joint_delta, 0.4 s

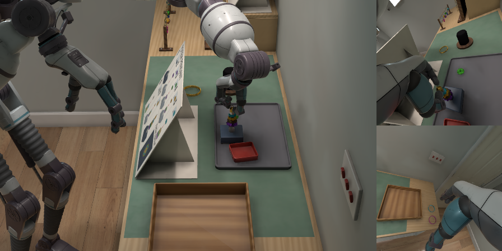R joints 104 58 -46 108 -113 96 -141, 729 -329 420, 0 0 -100, 100 0 0, 119, tips 21 -14 152, 30 130 154, 6 130 155. L joints 119 29 -109 66 108 -111 -167, 778 261 113, 0 0 -100, 93 -38 1, 7, tips 24 -38 133, 26 -78 135, 9 -54 93. Torso joints 449. Base. Camera 1518 -1173 1150, -44 70 -56, 85 52 -2

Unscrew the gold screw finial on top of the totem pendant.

Rt500500500 L500496499495500497503495t500496500i501504500m500500500 B500500500
